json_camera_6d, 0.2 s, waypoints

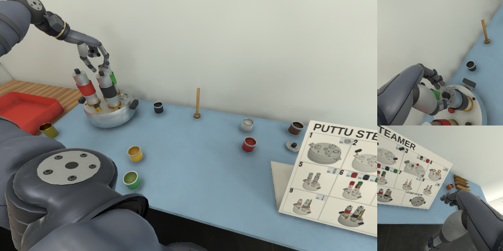R 565 216 172, 0 71 71, 64 -54 54, 96, tips 15 -12 123, 21 106 124, 4 106 125, -13 107 122, -28 104 102. L -348 -230 597, 1 70 72, -64 56 -53, 28, tips 15 -25 125, 23 -68 125, 7 -68 126, -10 -40 64, -22 -40 57. Base. Head 40 45. Camera 539, 0 -71 -71
{"right": {"position": [0.565, 0.216, 0.172], "rotation": [-0.767, -0.454, 0.454, 0.642, -0.543, 0.541], "gripper": 0.096, "thumb": [0.015, -0.012, 0.123], "index": [0.021, 0.106, 0.124], "middle": [0.004, 0.106, 0.125], "ring": [-0.013, 0.107, 0.122], "little": [-0.028, 0.104, 0.102]}, "left": {"position": [-0.348, -0.230, 0.597], "rotation": [0.771, 0.448, -0.452, -0.636, 0.558, -0.533], "gripper": 0.028, "thumb": [0.015, -0.025, 0.125], "index": [0.023, -0.068, 0.125], "middle": [0.007, -0.068, 0.126], "ring": [-0.010, -0.040, 0.064], "little": [-0.022, -0.040, 0.057]}, "base": [0.000, 0.000, 0.000], "head": [0.697, 0.787]}

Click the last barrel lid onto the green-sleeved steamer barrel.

{"right": {"position": [0.565, 0.216, 0.172], "rotation": [-0.767, -0.455, 0.453, 0.642, -0.543, 0.542], "gripper": 0.096, "thumb": [0.015, -0.012, 0.123], "index": [0.021, 0.106, 0.124], "middle": [0.004, 0.106, 0.125], "ring": [-0.013, 0.107, 0.122], "little": [-0.028, 0.104, 0.102]}, "left": {"position": [-0.307, -0.230, 0.583], "rotation": [0.731, 0.485, -0.480, -0.682, 0.525, -0.508], "gripper": 0.029, "thumb": [0.015, -0.025, 0.125], "index": [0.023, -0.068, 0.125], "middle": [0.007, -0.068, 0.126], "ring": [-0.010, -0.040, 0.065], "little": [-0.021, -0.039, 0.058]}, "base": [0.000, 0.000, 0.000], "head": [0.697, 0.787]}
